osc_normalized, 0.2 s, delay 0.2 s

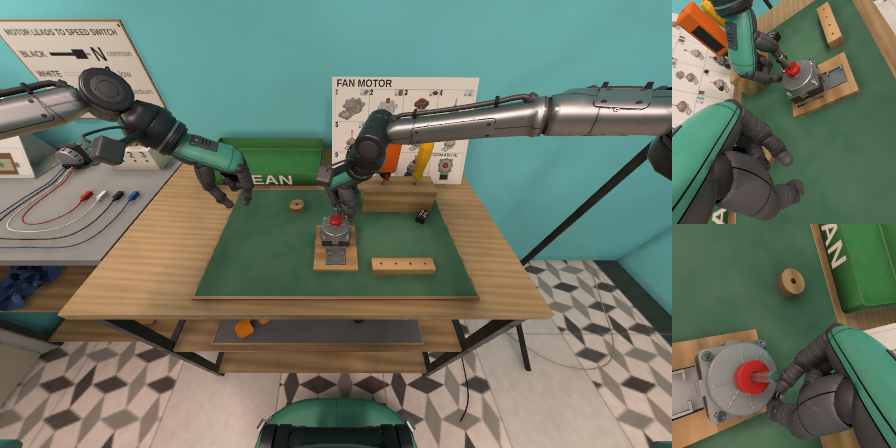R 526 -24 73, -14 -22 -97, 71 66 -25, 0, tips 15 36 124, 16 54 125, 7 44 69, -9 41 61, -21 40 55. L 486 200 154, 0 0 -100, -26 97 0, 7, tips 15 -31 125, 16 -62 126, 7 -44 74, -10 -40 66, -22 -39 60. Base. Head 0 39. Camera 148 0 454, 68 0 -74, 0 -100 0

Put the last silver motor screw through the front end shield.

[0.000, 0.000, 0.000, 0.000, 0.000, 0.000, 0.93, -0.001, -0.018, 0.002, -0.006, 0.016, 0.004, 0.000, 0.000, 0.000, 0.000, 0.000, 0.000, 0.000, 0.000, 0.000, 0.000, 0.000, 0.000, 0.000, 0.000, 0.000, 0.86, 0.000, 0.000, 0.000, 0.000, 0.000, 0.000, 0.000, 0.000, 0.000, 0.000, 0.000, 0.000, 0.000, 0.000, 0.000, 0.000, 0.000, 0.000, 0.000, 0.000]
